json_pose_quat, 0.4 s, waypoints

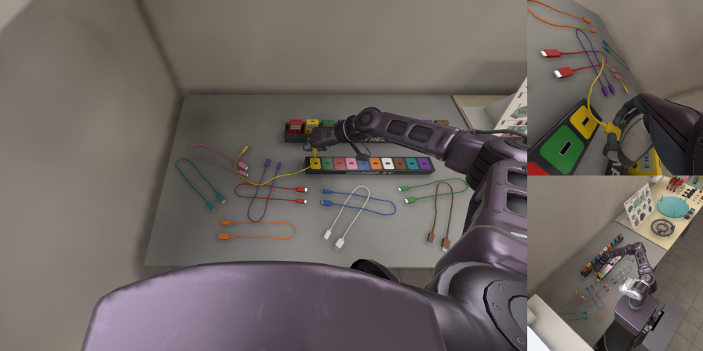R 502 -167 854, 26 6 -96, -1 100 6, 6, tips 14 25 91, 16 50 92, 6 38 53, -9 36 47, -18 36 43. Base. Head 0 63. Camera 114 -3 1431, 45 0 -89, 0 -100 0
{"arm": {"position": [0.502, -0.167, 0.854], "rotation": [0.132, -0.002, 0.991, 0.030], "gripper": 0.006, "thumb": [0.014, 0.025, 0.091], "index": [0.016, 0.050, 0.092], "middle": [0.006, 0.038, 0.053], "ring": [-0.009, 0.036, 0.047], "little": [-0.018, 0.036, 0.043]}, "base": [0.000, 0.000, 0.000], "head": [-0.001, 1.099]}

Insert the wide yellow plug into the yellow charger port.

{"arm": {"position": [0.502, -0.168, 0.846], "rotation": [0.132, -0.003, 0.991, 0.027], "gripper": 0.000, "thumb": [0.015, 0.036, 0.086], "index": [0.017, 0.039, 0.086], "ring": [-0.009, 0.035, 0.047]}, "head": [0.002, 1.098]}
